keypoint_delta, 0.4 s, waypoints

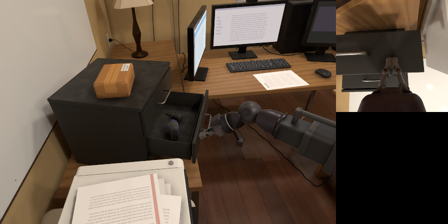R 87 573 618, -74 64 21, -27 0 -96, 0. Camera 773, -4 59 80, 100 7 0

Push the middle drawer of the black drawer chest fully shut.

R387499529501501501501501501
